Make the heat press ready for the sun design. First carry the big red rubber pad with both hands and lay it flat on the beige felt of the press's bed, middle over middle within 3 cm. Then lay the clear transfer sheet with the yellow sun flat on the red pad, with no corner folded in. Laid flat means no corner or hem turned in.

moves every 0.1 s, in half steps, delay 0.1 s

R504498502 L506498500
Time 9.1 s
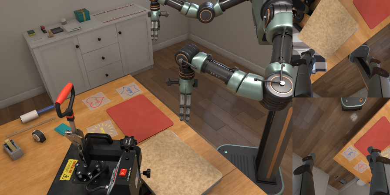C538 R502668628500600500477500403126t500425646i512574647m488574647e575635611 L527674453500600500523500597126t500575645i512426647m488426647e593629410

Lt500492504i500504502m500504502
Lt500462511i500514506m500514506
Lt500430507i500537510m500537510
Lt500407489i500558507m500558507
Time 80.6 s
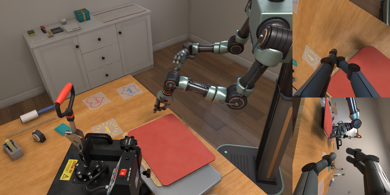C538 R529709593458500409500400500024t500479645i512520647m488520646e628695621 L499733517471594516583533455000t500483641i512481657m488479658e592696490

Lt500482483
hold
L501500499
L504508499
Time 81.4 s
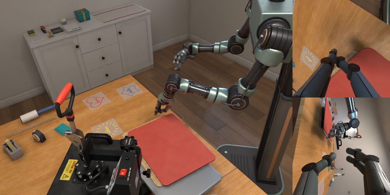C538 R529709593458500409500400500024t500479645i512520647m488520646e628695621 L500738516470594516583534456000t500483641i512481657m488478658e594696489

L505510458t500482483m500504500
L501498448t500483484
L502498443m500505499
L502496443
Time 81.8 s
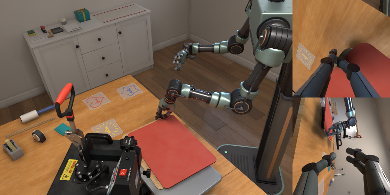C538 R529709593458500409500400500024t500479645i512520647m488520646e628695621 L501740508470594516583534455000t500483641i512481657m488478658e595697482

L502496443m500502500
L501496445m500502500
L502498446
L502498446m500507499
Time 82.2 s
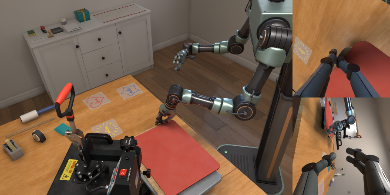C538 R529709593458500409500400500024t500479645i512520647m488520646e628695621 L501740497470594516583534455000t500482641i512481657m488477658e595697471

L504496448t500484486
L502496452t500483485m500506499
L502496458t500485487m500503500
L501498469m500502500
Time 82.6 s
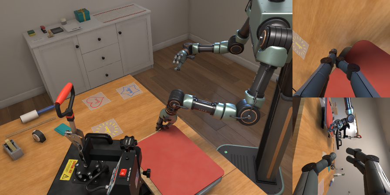C538 R529709593458500409500400500024t500479645i512520647m488520646e628695621 L501740487470594516583534455000t500482641i512481657m488478657e595695460

L502498479t500485488m500502500
L503498489i500505499m500504500
Lt500485488m500506499
Lt500485487m500507499
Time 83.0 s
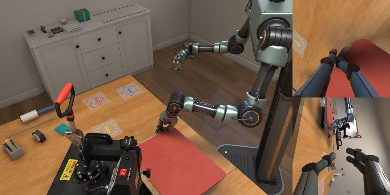C538 R529709593458500409500400500024t500479645i512520647m488520646e628695621 L501740483470594516583534455000t500482641i512481657m488476658e596694456

hold
Lm500508499
L500494500t500484486m500507499
L498478504t500486488
L501460507501496501500t500485487
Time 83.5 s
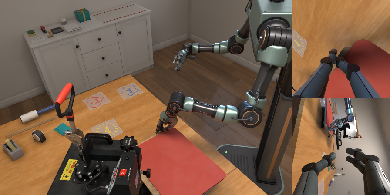C538 R529709593458500409500400500024t500479645i512520647m488520646e628695621 L501740483470594516583534455000t500482641i512480657m488478658e595694456

L525450501500486503500t500484488
L557454488500476503500t500482485m500506500
L583470473501468501500t500485488
L594486466501466501500
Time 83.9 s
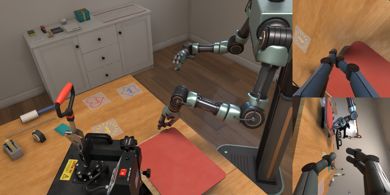C538 R529709593458500409500400500024t500479645i512520647m488520646e628695621 L506731483468594513586535463000t500481641i512480657m488478657e599694452

L601494462500464500500t500486488m500508499
L598496462501464501500m500506499
L596498463501462501500t500485487
L596500463501462501500t500486487m500507499
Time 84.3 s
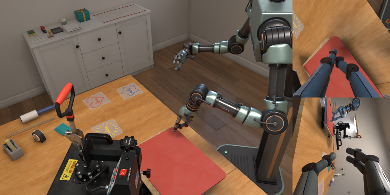C538 R529709593458500409500400500024t500479645i512520647m488520646e628695621 L525729475464593505592536486000t500481641i512480657m488478658e616689437

L599502461499462501500t500485487m500506500
L592508459499466501500t500484486m500507499
L578526458501474501500t500481483m500506500
L559544457501482501500t500485486m500505500
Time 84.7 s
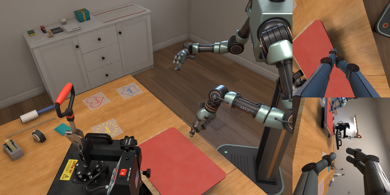C538 R529709593458500409500400500024t500479645i512520647m488520646e628695621 L544730467463593495592538510000t500481641i512480657m488478658e629675421

L517542460500490500500t500483485m500505500
L482528462t500484486m500504500
L462510473t500485488m500505499
L463500480t500484487
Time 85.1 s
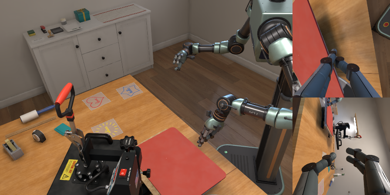C538 R529709593458500409500400500024t500479645i512520647m488520646e628695621 L550738459463592493591538518000t500481641i512480657m488477658e631665414

L472498485t500483486
L484496488t500483486
hold
L499498499
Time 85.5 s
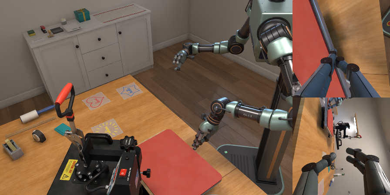C538 R529709593458500409500400500024t500479645i512520647m488520646e628695621 L543738455463593493591538518000t500482642i512481657m488479658e625664412

Lt500482485
Lt500483485
L503494503t500482485
L516480512t500483485
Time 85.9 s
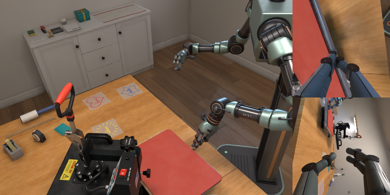C538 R529709593458500409500400500024t500479645i512520647m488520646e628695621 L543738455463593493591538518000t500482642i512481657m488479658e625664412

L522462524501500501500t500484486
L491454538503504506500t500482485
L443456547504506513500t500484486
L406462551505508514500t500483485
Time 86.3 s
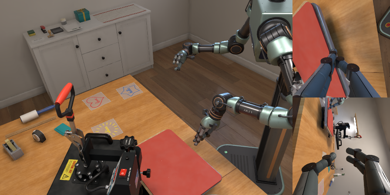C538 R529709593458500409500400500024t500479645i512520647m488520646e628695621 L544732460461592494590539517000t500482642i512481657m488478658e624662411

L387468552505510514500t500485486
L383476550505512514500t500484486
L380478550505512514500
L382478549504512513500t500482484
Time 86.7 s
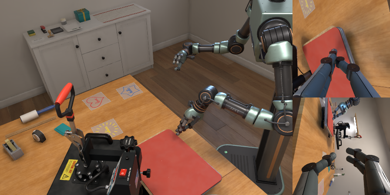C538 R529709593457500409500400500024t500479645i512520647m488520646e628695621 L522726470452588500587547513000t500482641i512481657m488478658e618684430

L382478551502510511500t500484486
L383478553501510510500t500483485
L382476554501512510500t500482484
L383474553500512508500t500483485
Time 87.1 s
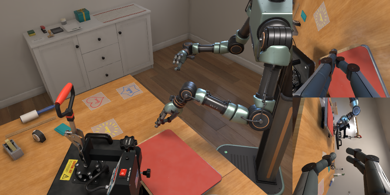C538 R529709593457500409500400500024t500479645i512520647m488520646e628695621 L497722481446584506584553507000t500482641i512481657m488478658e601694453

L383476553500510508500t500482484
L386476553497508508500
L386474553494510508500
L383472553494510508500
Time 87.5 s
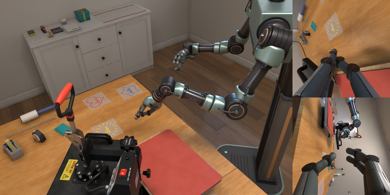C538 R529709593457500409500400500024t500479645i512520647m488520646e628695621 L473717492443581510582558501000t500482641i512481657m488478658e581691470

L384474552494508508500
L395474548495508510500
L409478540495508510500
L418478535495506510500i500505499
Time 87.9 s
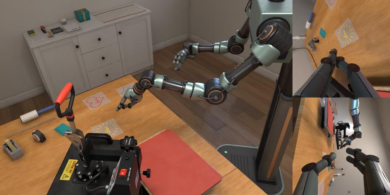C538 R529709593457500409499400500024t500479645i512520647m488520646e628695621 L449712504439579510579561492000t500482641i512481657m488478658e562678483

L434480531497506508500t500481483
L452484522498504507500t500482484
L478492509t500481483
Lt500482484
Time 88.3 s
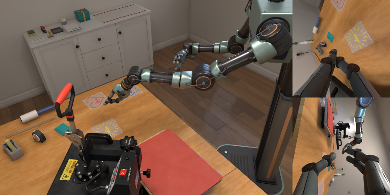C538 R529709593458500409500400500024t500479645i512520647m488520646e628695621 L434709511436576511575565487000t500482641i512481657m488478658e550663490

Lt500481483
Lt500482484
L503498497t500481483
Lt500482484
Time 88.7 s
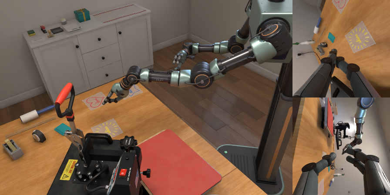C538 R529709593458500409500400500024t500479645i512520647m488520646e628695621 L433708511435575511574566487000t500482641i512481657m488478658e550662490

R501502499 L501502499t500481483
R501512499e494514500 L504510499t500482484e496508501
R501524499e494528500 L504522499t500481483e497522500
R503534500e496540501 L504534499t500482484e497536500
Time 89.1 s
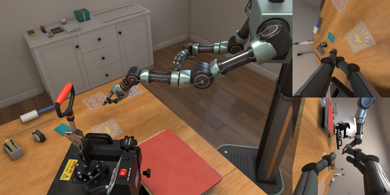C538 R529711593458500409500400500024t500479645i512520647m488520646e628695620 L433710511435575511574566487000t500482641i512481657m488478658e550662490

R503542500e494542500 L501542499t500481483e496536501
R503552500e493544498 L501552499t500482484e496536501
R501552499e492544497 L504550499t500481483m500505500e496536501
R501546499e493542498 L504544499t500482484e496536501
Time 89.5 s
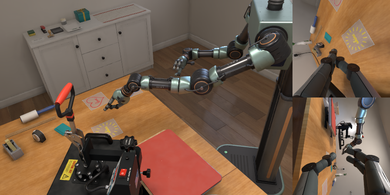C538 R529721593458500409500400500024t500479645i512520647m488520646e628704620 L433720511435575511574566487000t500482641i512481657m488478658e550671490

R501536499e494542500 L504538499t500481483e496536501
R501536499e496542501 L503538500t500483484e496536501
R501542499e494544500 L503540500t500482484m500504500e496538501
R503544500e494544500 L503542500t500483485m500503500e496538501
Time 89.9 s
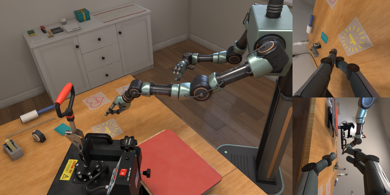C538 R529729593458500409500400500024t500479645i512520647m488520646e628713620 L433729511435575511574566487000t500481641i512481657m488478658e550680490

R503540500e497544500 L504540499m500504500e497538500
R501540499e497542500 L504538499t500483486m500506499e497538500
R501538499e494542500 L504538499t500484487m500505499e497536500
R501540499e494542500 L503540497e496536501
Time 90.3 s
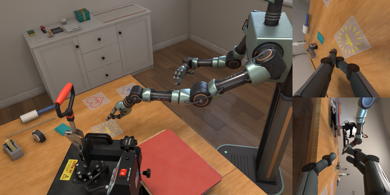C538 R529739593458500409500400500024t500479645i512520647m488520646e628722620 L433738511435575511574566487000t500482641i512481657m488477658e550689490

R503540500e494542500 L501540499t500483486e496536501
R503540500e497542500 L503540500e496536501
R501538499e497542500 L503538500e497538500
R501540499e496544498 L504540499t500483485e497540500
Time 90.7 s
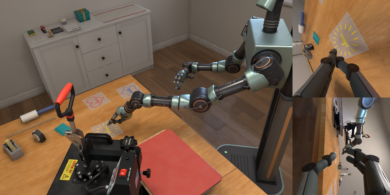C538 R529747593458500409500400500024t500479645i512520647m488520646e628731620 L433747511435575511574566487000t500482642i512481657m488478658e550697490

R501542499e494544500 L504540499t500483486e497538500
R503542500e494542500 L504542499t500482485e497538500
R501538499e496540501 L503536500t500483485e496536501
R501534499e497542500 L503534500t500482485e497536500
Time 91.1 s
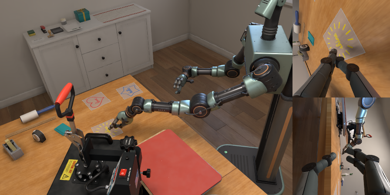C538 R529756593458500409500400500024t500479645i512520647m488520646e628739620 L433756511435575511574566487000t500482641i512481657m488477658e550706490

R501528499e499542501 L503526500t500483485e497538500
R503516500e499528501 L501514499t500482484e497524500
Lt500483485
Lt500482484
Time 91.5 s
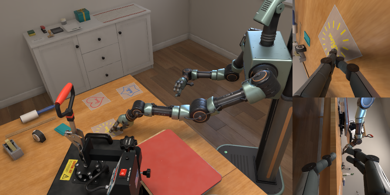C538 R529761593458500409500400500024t500479645i512520647m488520646e628747621 L433761511435575511574566487000t500482641i512481657m488477658e550714490

Lt500483485
Lt500482484
Lt500483485
Lt500482484
L504502499t500483484
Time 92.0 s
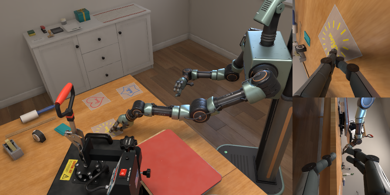C538 R529761593458500409500400500024t500479645i512520647m488520646e628747621 L433761511435575511574566487000t500482641i512481657m488477658e550714490

L504506499t500482484
L504510499t500483485
L503510500500502500500
L503510500
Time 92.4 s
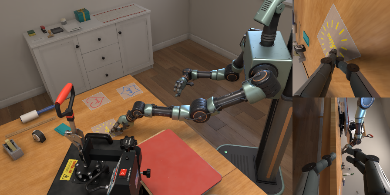C538 R529761593458500409500400500024t500479645i512520647m488520646e628747621 L433763511435575511574566487000t500482641i512481657m488477658e550715490

L504510499
L504508499m500505500
L504510499t500482484
L503510500t500483485
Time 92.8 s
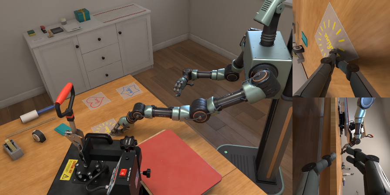C538 R529761593458500409500400500024t500479645i512520647m488520646e628747621 L433765511435575512574566487000t500481641i512481657m488478658e550715490

L503510500
L503498500t500483487i500508499
Lt500481487i500510499
Li500512498m500506499
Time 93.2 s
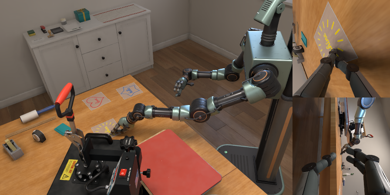C538 R529761593458500409500400500024t500479645i512520647m488520646e628747621 L433766511435575512574566487000t500481641i512480657m488477658e550714490

Lt500482487i500513497
Lt500483488i500516497m500509499
Li500516496m500511499
Li500513497m500512499
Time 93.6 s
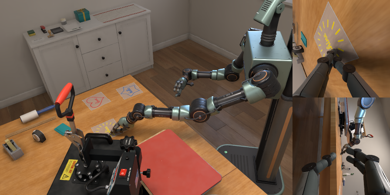C538 R529761593458500409500400500024t500479645i512520647m488520646e628747621 L433766511435575512574566487000t500477641i512480657m488475658e550714490

L508498500t500485489i500515496m500510499
L518498502499502499500i500517496m500509499
L536500507499504499500i500518496m500510499
L556502514499508499500t500486490i500520495m500511499
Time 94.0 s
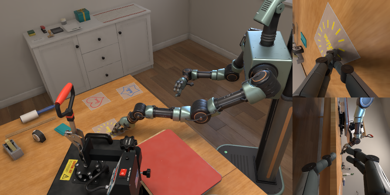C538 R529761593458500409500400500024t500479645i512520647m488520646e628747621 L435766511436576512574565486000t500477642i512481656m488474658e551716490

L576502520500510497500i500521494m500512499
L585502522499510496500t500485490i500522494
L588502522499510496500i500522494
L590504524499512496500t500486490i500523494m500510499
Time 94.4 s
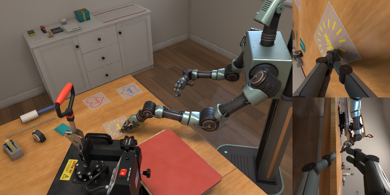C538 R529761593458500409500400500024t500479645i512520647m488520646e628747621 L450766516438577516574564481000t500477643i512483656m488475658e562730489

L590504521499512496500t500488491i500524494
L591502517499512496500i500525493m500510499
L590502512499512496500i500526493
L592504508499512496500t500486491i500526493m500511499
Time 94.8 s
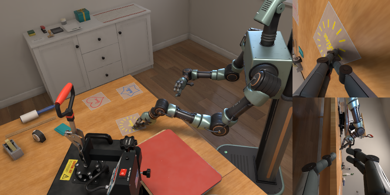C538 R529761593458500409500400500024t500479645i512520647m488520646e628747621 L468765520440578520573563474000t500478643i512483656m488475658e576741490

L593502504499510496500t500485490i500527493
L595502500499510496500t500486490
L591500496497510497500t500487491i500530491m500510499
L591500493499510496500i500532490
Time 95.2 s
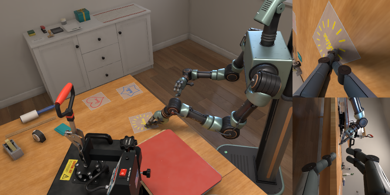C538 R529761593458500409500400500024t500479645i512520647m488520646e628747621 L487765521443579524572562469000t500478643i512483657m488476658e590748490

L591500490499510496500i500534489
L591500487499510496500i500534489
L591498484497510497500i500535488
L590498483497510497500i500535488
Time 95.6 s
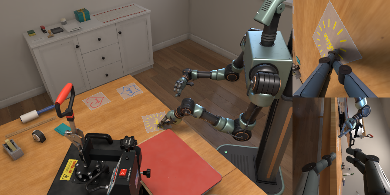C538 R529761593458500409500400500024t500479645i512520647m488520646e628747621 L506765519447580527571560464000t500478643i512485657m488476658e605752489

L589498481497510497500m500510499
L590498480499510496500i500535487
L586498481500508497500i500537486
L580498484499508499500i500536486
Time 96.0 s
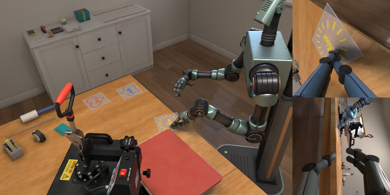C538 R529761593458500409500400500024t500479645i512520647m488520646e628747621 L524764515450581530570558458000t500479644i512487656m488477658e621753486

L567496487499508499500i500537485
L556498490500506497500
L539498492500504497500i500526491m500510499
L526500493i500509498
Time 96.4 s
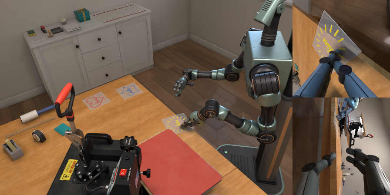C538 R529761593458500409500400500024t500479645i512520647m488520646e628747621 L537764512452582532568557455000t500479644i512489656m488477658e634752482

L514500495i500506499
Li500505499
L503498500i500506499
Li500506499
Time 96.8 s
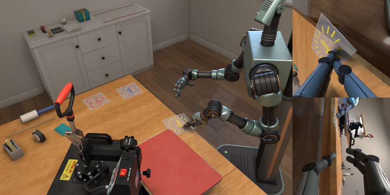C538 R529761593458500409500400500024t500479645i512520647m488520646e628747621 L540764512453582532568557454000t500478643i512483657m488476658e638751481

Lt500487491i500505498m500509499
Lt500488492i500505498
L501502499i500504498
L501506499t500490492i500503498
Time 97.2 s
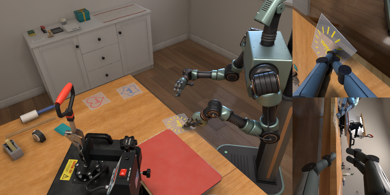C538 R529761593458500409500400500024t500479645i512520647m488520646e628747621 L540764512453582532568557454000t500477643i512483656m488475658e638751481

L501510499t500490493i500504498m500510499
L501512499i500504499
L501498499t500488492i500506499
Li500507500
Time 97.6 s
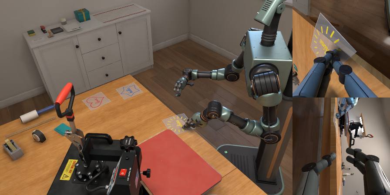C538 R529761593458500409500400500024t500479645i512520647m488520646e628747621 L539765512452582532568558454000t500477642i512483655m488475658e638751481

Li500508500m500511499
Li500507500
hold
Lm500510499
Li500509499
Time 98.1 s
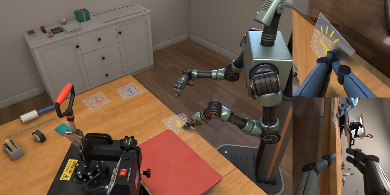C538 R529761593458500409500400500024t500479645i512520647m488520646e628747621 L540765512453582532568557454000t500477642i512482657m488475658e638751481

L503502500i500510499
L507504502i500511498
L510504505i500514498
L514504506i500517497
Li500518497
